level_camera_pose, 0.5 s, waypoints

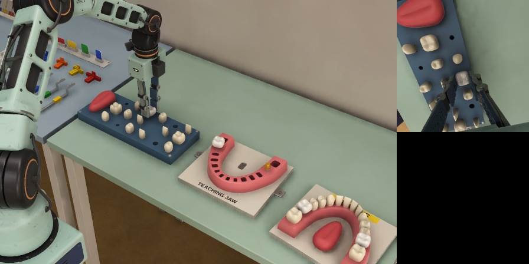R -132 943 1249, 0 100 0, 58 0 82, 30. Base. Camera 1002, 1 64 77, 100 -1 0
R467736562500600500558500582030 B500500500

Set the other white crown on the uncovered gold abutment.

R482722551500600500535500594000
